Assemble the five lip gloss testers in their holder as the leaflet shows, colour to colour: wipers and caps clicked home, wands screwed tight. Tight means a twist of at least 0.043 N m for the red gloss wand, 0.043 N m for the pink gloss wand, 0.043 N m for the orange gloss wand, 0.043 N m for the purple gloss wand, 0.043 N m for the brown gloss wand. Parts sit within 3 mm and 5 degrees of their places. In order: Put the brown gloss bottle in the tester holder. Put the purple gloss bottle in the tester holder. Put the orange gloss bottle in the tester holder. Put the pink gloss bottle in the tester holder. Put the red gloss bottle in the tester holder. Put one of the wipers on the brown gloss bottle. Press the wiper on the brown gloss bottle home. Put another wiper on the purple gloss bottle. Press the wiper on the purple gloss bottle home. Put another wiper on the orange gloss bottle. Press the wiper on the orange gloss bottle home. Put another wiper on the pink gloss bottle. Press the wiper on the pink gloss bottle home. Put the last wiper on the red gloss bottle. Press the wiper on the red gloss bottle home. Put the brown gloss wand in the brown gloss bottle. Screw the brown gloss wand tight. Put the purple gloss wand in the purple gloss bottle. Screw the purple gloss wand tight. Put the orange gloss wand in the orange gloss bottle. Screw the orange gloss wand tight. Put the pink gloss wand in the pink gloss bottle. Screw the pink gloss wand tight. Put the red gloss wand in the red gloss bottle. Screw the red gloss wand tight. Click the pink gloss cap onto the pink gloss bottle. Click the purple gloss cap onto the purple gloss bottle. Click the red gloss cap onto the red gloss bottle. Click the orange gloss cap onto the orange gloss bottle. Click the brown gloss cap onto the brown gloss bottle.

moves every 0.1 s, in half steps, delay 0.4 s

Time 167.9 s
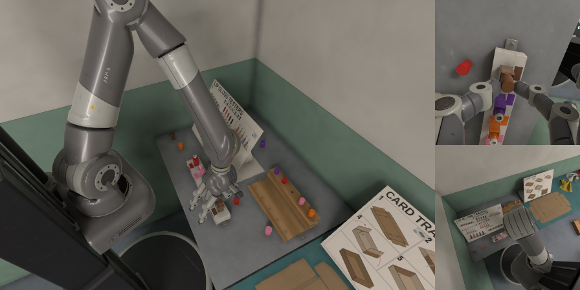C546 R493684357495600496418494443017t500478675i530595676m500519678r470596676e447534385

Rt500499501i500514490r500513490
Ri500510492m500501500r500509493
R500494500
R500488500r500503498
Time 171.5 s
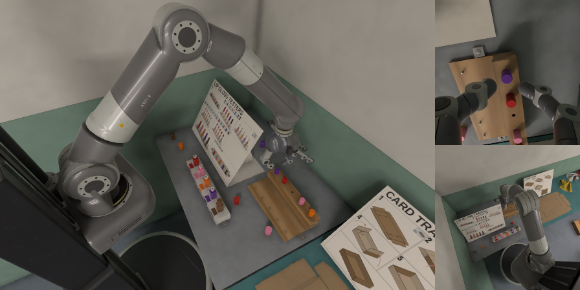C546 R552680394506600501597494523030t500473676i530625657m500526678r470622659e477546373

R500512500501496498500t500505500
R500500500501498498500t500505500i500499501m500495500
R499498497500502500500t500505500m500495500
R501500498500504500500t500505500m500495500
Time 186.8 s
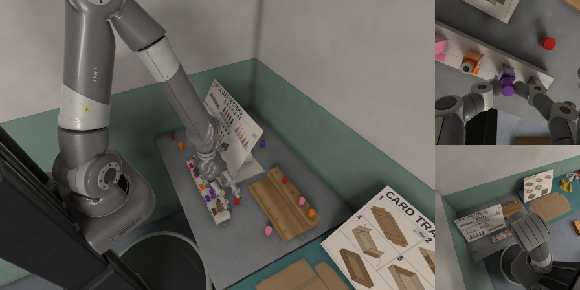C546 R486683371504600495558494419013t500481675i530602674m500517678r470595676e435529384

R500502500500602500500
R502502501500582500500
R502502501500550500500
R500502500500520500500
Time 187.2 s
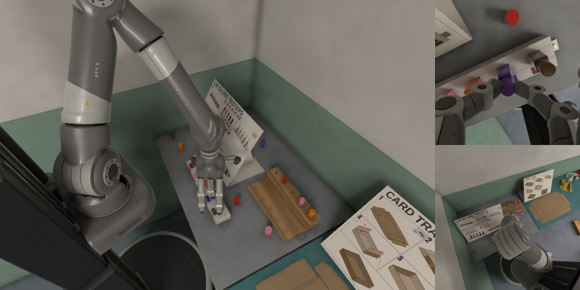C546 R486683371498600494475494403013t500481675i530602674m500517678r470595676e430537397

hold
hold
R497500501t500507498i500499500m500489497
R497498501500498500500t500501500i500499500m500498500
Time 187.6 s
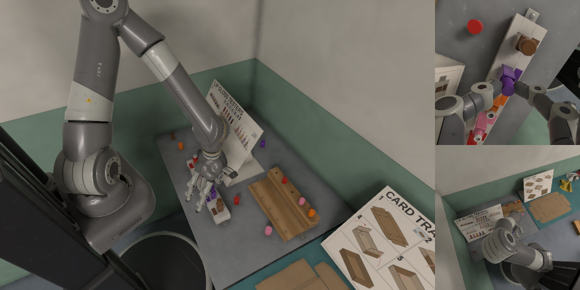C546 R487683371496600496431494428013t500481675i530602674m500517678r470595676e428542403

R500498500500488500500t500499500i500501500m500501500
R500498500500472500500t500498500m500502500
R500494500500438500500t500496499m500503499
R498492499500404500500t500495499i500503498m500504499r500505498
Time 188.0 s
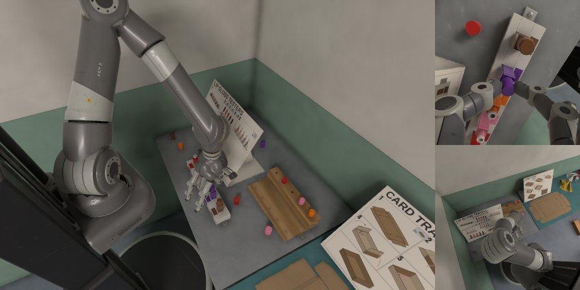C546 R486683371496600496431494428014t500481676i530601674m500518678r470595676e428542403

R500494500500390500500t500495500i500508494m500504500r500517491
R500496500500388500500i500516488r500520488
R498496499500390500500i500516488r500518488
R498498499500390500500i500513490r500513490
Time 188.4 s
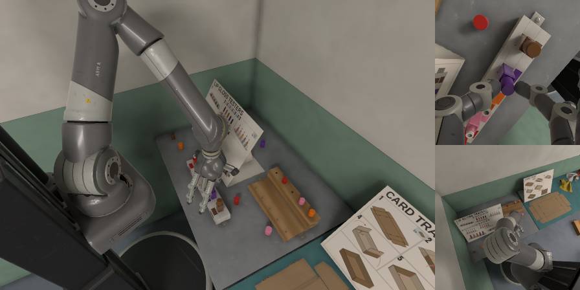C546 R486682371498600495460494409020t500478675i530603673m500521678r470595676e429536396

R500500500500390500500r500509493
R500500500500388500500i500504497r500506495
R498500499500390500500i500502498
R498500499500390500500
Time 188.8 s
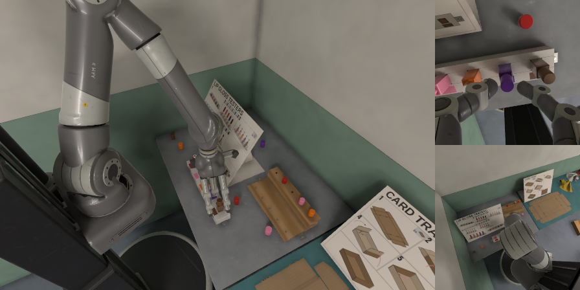C546 R486682371503600495543494410027t500474676i530619662m500524678r470616663e434528382

R498500499500390500500r500501499
R499498497500390500500
R501498498500390500500i500503497
R501500498499390502500i500503497
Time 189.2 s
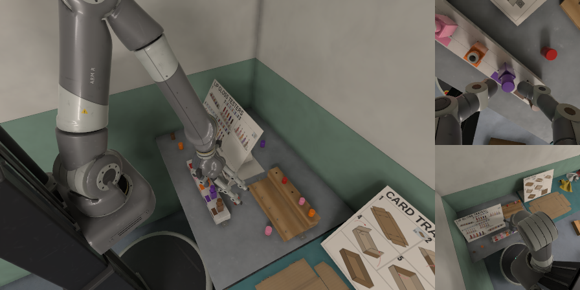C546 R486682371506600498596494474027t500474676i530623658m500524678r470624657e440523369

R501500498499390502500i500503497
R501502498502390501500i500503497
R501504498502390501500i500506494
R501506498500392500500m500499500
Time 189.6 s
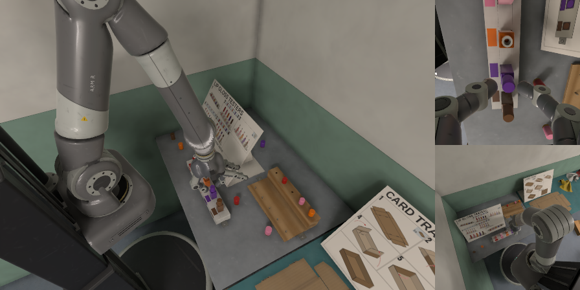C546 R486682371506600503582494556027t500474676i530619662m500524678r470624657e445522359

R502506501500406500500t500503499i500506495m500495498r500499501
R502504501500426500500t500503500i500506494m500497500r500501500e517506492
R500502500500458500500t500504500m500496500
Rt500504501m500497501
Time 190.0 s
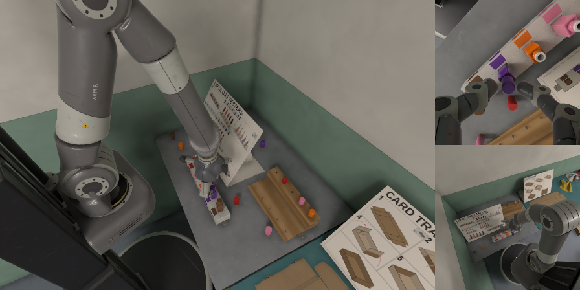C546 R486682370501600506512494599027t500474676i530618663m500524678r470624657e451522351

Rt500504500m500496500
Rt500504500m500496500
Rt500501500m500499500r500499501
Rt500504498i500504497m500492497r500497502
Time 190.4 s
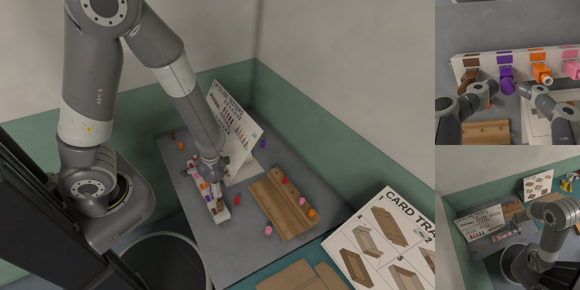C546 R486683371498600506466494594020t500477675i530620661m500520678r470625656e453523350

Rt500508497i500499500m500486494r500494505
R500502500500504500500t500511496i500495504m500482493r500493506
R500502500500530500500i500492506m500484493r500492506
R500502500500560500500t500511496i500492506m500484494r500492506
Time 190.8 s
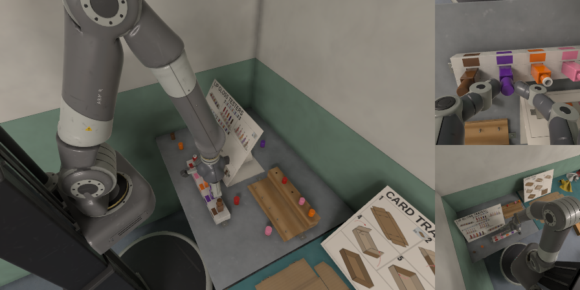C546 R486683371498600506467494594016t500479676i530620661m500518678r470624658e453523350

R500502500500584500500i500492505r500492506
R498502499500600500500i500492505r500492505
R498502499500606500500i500492505r500492505
R499502502500606500500i500492505r500492505
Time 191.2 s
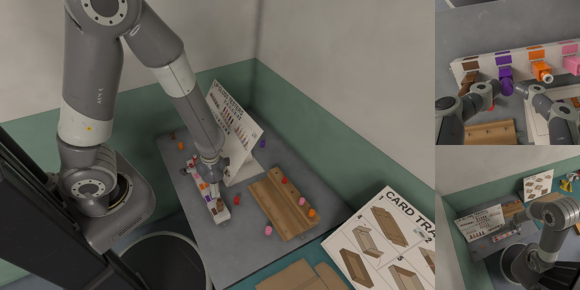C546 R486683371500600506490494599013t500480675i530613666m500517677r470615665e452523351

R499502502500606500500i500493504r500492505
R499502502500606500500r500492504
R498502499500608500500
R498502499500608500500i500498501
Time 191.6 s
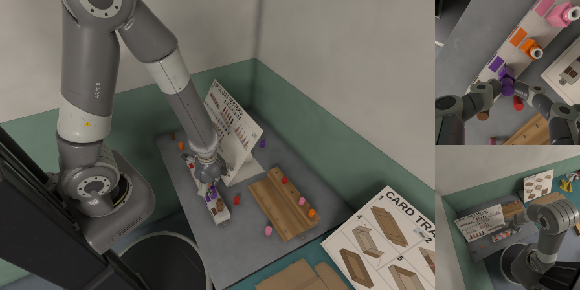C546 R486683371504600505563494577013t500480675i530603672m500517677r470605671e448523358

R499502502500606500500i500498501r500497501
R499502502499606502500e470518566
R499502502499608502500
R501502503498608499500
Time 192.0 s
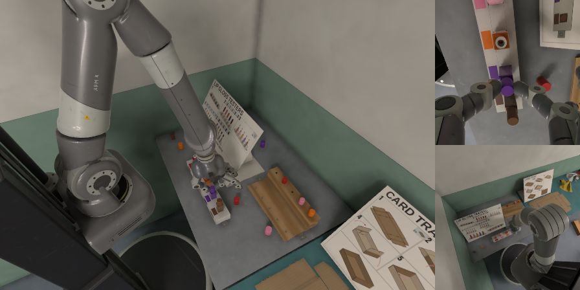C546 R486683371506600501600494506013t500480675i530599675m500517677r470597675e443523367

R502502501498606499500
R500502500500606500500
R500502500500608500500
R502502501500608500500
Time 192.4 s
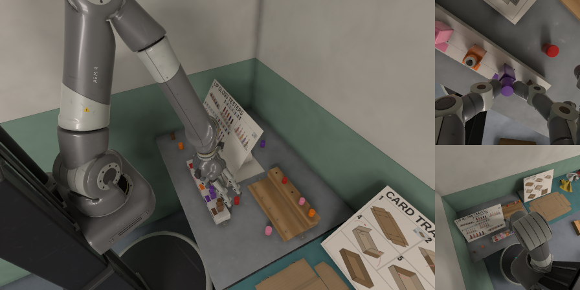C546 R486683371504600496572494430013t500480675i530598675m500517677r470595676e436528381

R502502501500606500500
R500502500500604500500
R501502498500590500500
R500502500500570500500
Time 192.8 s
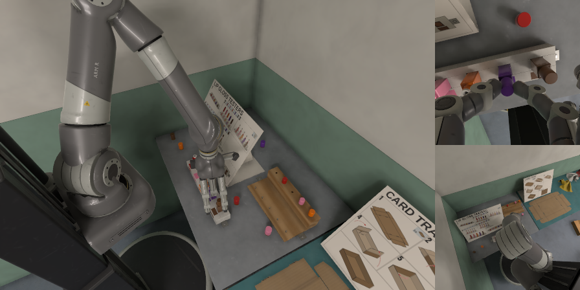C546 R486684371500600494497494400013t500480675i530598675m500517677r470595676e431535394

R500502500500540500500
R500502500500514500500
hold
hold
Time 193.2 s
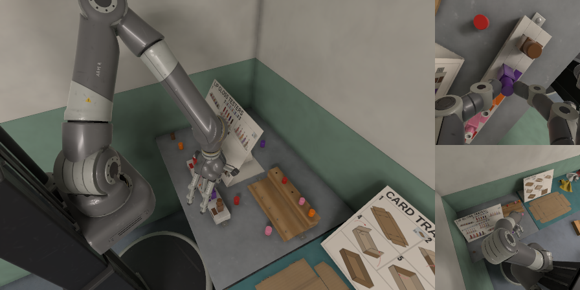C546 R486684371496600495435494424013t500480675i530598675m500517677r470595676e428543404

R500500500t500508497i500499500m500488495
R500500500499496502500t500503499m500496499
R500500500499486502500t500499500i500501500m500501500
R500498500500470500500t500498500i500501500m500502500
R498496499502438501500t500496500m500503500
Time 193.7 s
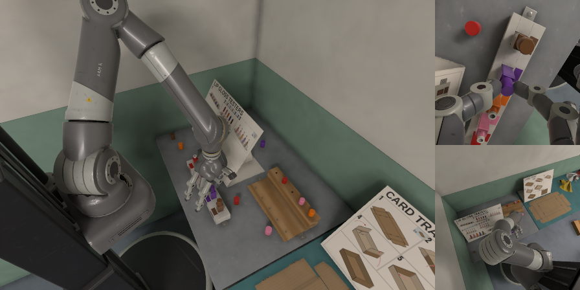C546 R486684371496600496430494429013t500480675i530598675m500517677r470595676e427544405

R498494499502406501500t500496500m500503500
R500492500500390500500t500495500i500513492m500504500r500514493
R499494502500388500500t500497500i500519488r500520489
R497498501500388500500i500520487m500503500r500519488
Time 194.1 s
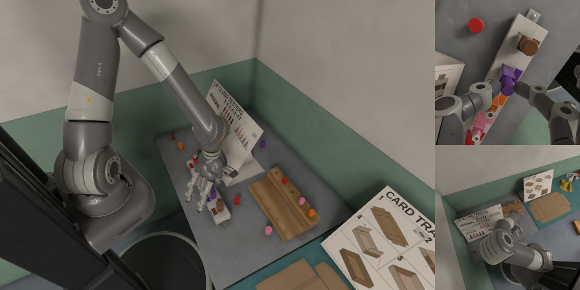C546 R486683371497600495444494417018t500478675i530598675m500519678r470595676e428541401

R498500499500390500500i500514490r500515489
R498498499500390500500i500508493r500511491
R500498500500390500500i500504496
R498500499500390500500i500504496r500504497
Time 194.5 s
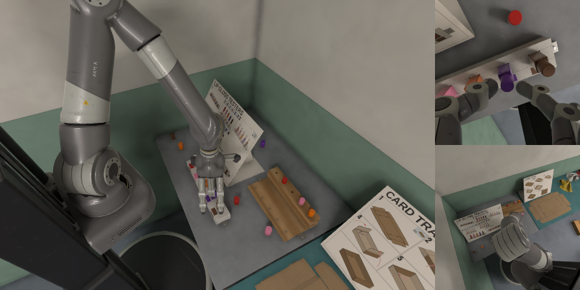C546 R486682371501600494523494403026t500474676i530612667m500523678r470610668e432531387

R499500497500390500500i500505496
R501500498500390500500
R501500498500390500500i500504496
R501500498502390501500
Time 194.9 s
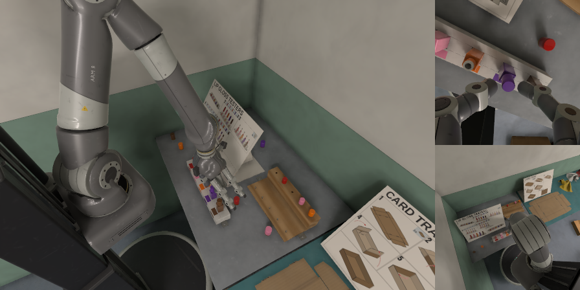C546 R486682371505600497589494454028t500474676i530620662m500525678r470623658e438525373

R499498497501390503500i500501499
R501498498500390500500
R500502500500390500500
R500504500500390500500e524504475
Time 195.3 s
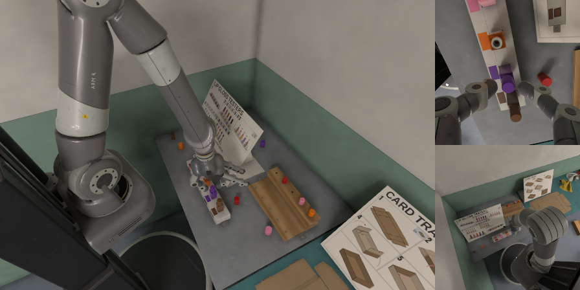C546 R486682371506600502592494537028t500474676i530624657m500525678r470625657e444522361

R503506499500392500500
R503506499500406500500t500503499i500498502m500494498
R500506500499426502500t500503500i500499500m500497500
R500504500499458502500t500504501m500496501
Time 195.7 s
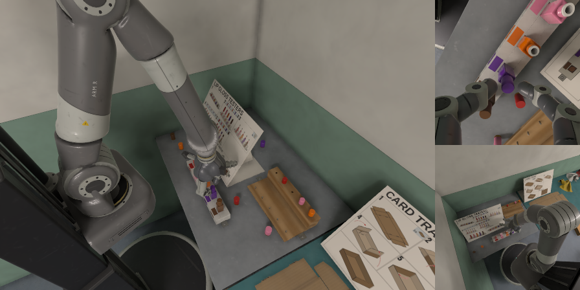C546 R486682371502600506522494597028t500474676i530625657m500525678r470624657e449522354

Rt500503501i500501499m500497501
Rt500504500m500496500
Rt500505500m500495500
Rt500505500m500495500
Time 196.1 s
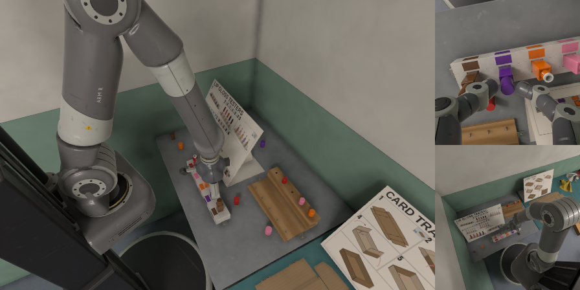C546 R486684371498600505468494595022t500476675i530623658m500521677r470624657e453523351

Rt500504498i500498502m500493497
Rt500508496i500493506m500485493r500496504
R500500500500506500500t500512494i500493506m500479490r500492507
R500500500500530500500i500492506m500481492r500491507
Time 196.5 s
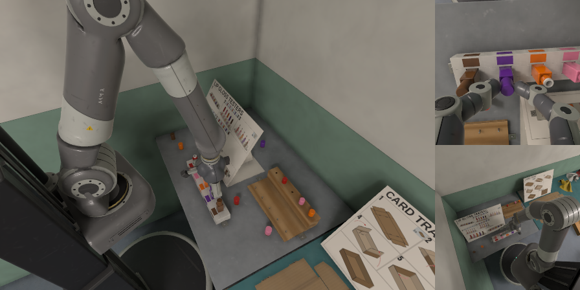C546 R486684371498600505467494594016t500479676i530625657m500518679r470624657e453523351

R498502499501558498500t500513495i500492506m500481492r500492506
R498502499501584498500i500492506r500492506
R497500501500600500500i500492505r500492505
R499500502500606500500i500492505r500492505
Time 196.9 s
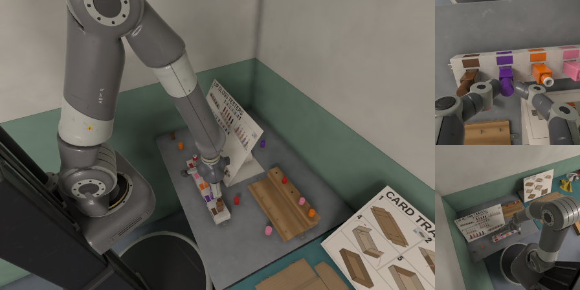C546 R486684371498600505476494597013t500480675i530618663m500517677r470617663e453523351

R499500502500606500500i500492505r500494504
R498500499500606500500i500492505r500493504
R498500499500606500500i500492504r500495503
R499500502500606500500
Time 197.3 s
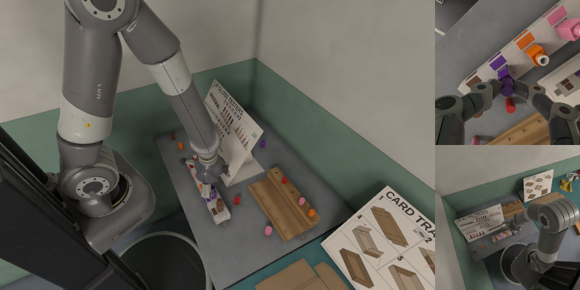C546 R486684371503600505547494588013t500480675i530607670m500517677r470607670e450523357

R499500502500606500500e471510558
R499500502500606500500i500497501r500499500
R501500503500606500500
R502500501500606500500i500498501r500498500
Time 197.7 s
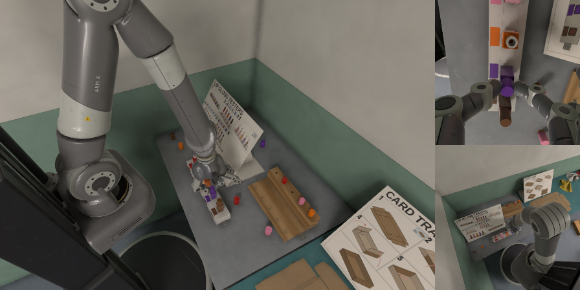C546 R486684371506600502596494526013t500480675i530598675m500517677r470601674e445524365

R500502500498606499500r500497501
R500502500498606499500r500496502
R501500503500608500500
R502500501500606500500
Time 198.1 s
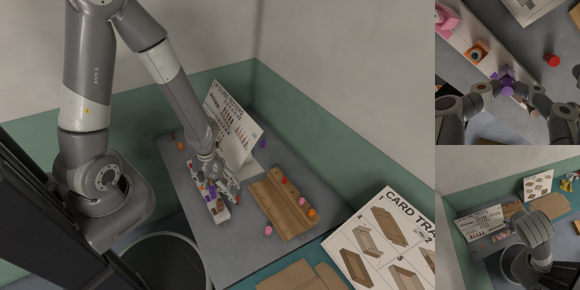C546 R486684371505600497584494447013t500480675i530595676m500517677r470599674e438527378

R503500499500606500500
R500500500500606500500
R500500500500604500500
R500500500500592500500
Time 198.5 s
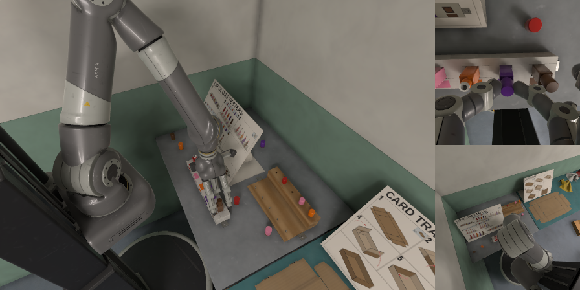C546 R486684371501600494518494402013t500480675i530595676m500517677r470596676e432534392

R500502500500572500500
R500502500500540500500
hold
hold
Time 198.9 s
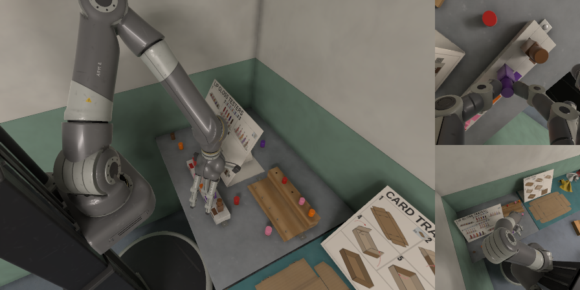C546 R486684371497600495444494417012t500481675i530595676m500516677r470596676e428543404

R498500503t500508497m500485494r500499500
R498498503t500502499m500495498
Rt500499500m500501500r500501500
Rt500498500m500502500r500501500
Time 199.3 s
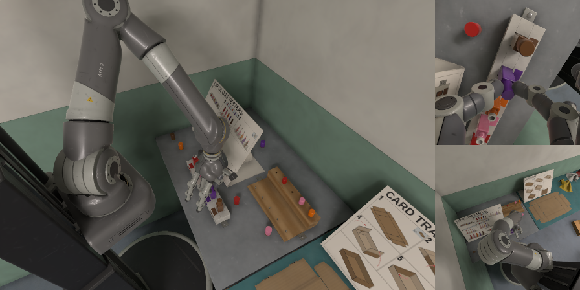C546 R487684371496600495430494429012t500482675i530595676m500517677r470594676e427546407

Rt500497500m500503500
Rt500496500m500503500
Rt500494501i500515492m500505500r500514492
Ri500520489m500505500r500517490
Rt500496501i500519488m500503500r500516490
Ri500515489r500516489
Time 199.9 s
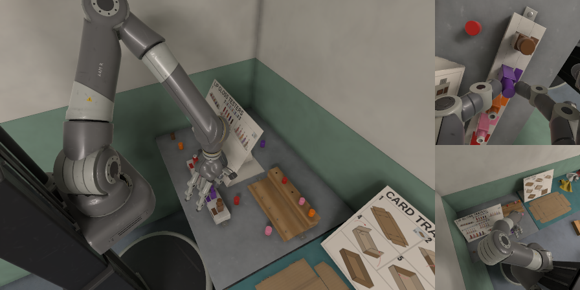C546 R486684371496600496431494428019t500479675i530595676m500521678r470596676e427545406

Rt500498500i500511491r500512490
Rr500508493
R498498499i500504497m500501500r500504496
R498490499t500499500r500505496
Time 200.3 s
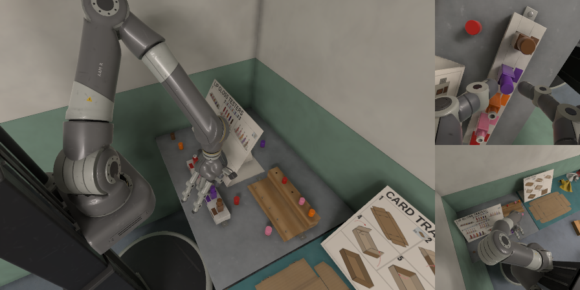C546 R486684371496600496431494428027t500474676i530617664m500525678r470616664e427545406

R500482500
R500476500r500504496
R507478500500492500500
R517484500500472500500r500501499
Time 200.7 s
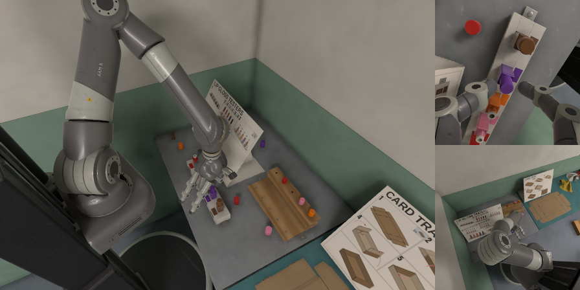C546 R486683371496600496431494428029t500473676i530625657m500525678r470621660e426544406

R536488500499452502500
R560486500499436502500
R580484499500426500500
R590484496500422500500
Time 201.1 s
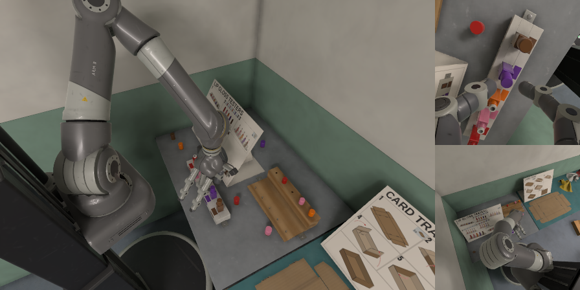C546 R488678371497600495438494422030t500473676i530624657m500526678r470625657e425541403

R595486494500422500500
R599490492501422498500
R600492491501422498500
R599496490501422498500
